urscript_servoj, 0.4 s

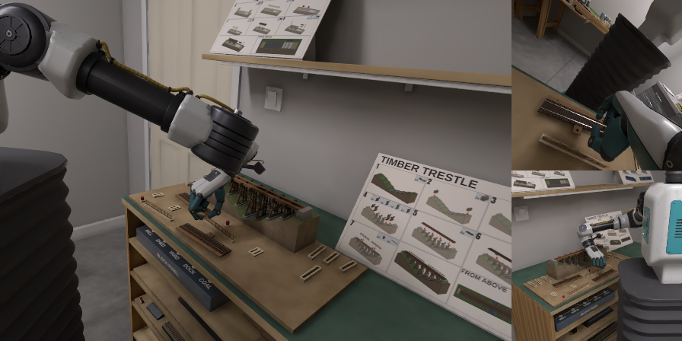R joints -12 69 100 104 -103 -118, 225 -436 61, -7 7 -99, -63 77 10, 4, tips 18 33 106, 18 61 108, 6 44 74, -10 40 66, -21 39 60. Torso joints 410. Base. Camera -507 -541 462, 95 -2 -32, 1 -100 9
servoj([-0.2107, 1.2025, 1.7510, 1.8157, -1.8018, -2.0586])
rq_move(244)
set_thumb([0.018, 0.033, 0.106])
set_index([0.018, 0.061, 0.108])
set_middle([0.006, 0.044, 0.074])
set_ring([-0.010, 0.040, 0.066])
set_little([-0.021, 0.039, 0.060])
set_torso([0.410])
set_base([0.000, 0.000, 0.0000])

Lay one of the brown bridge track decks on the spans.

servoj([-0.2507, 1.1625, 1.7425, 1.7342, -1.8214, -2.1507])
set_base([0.000, 0.000, 0.0002])
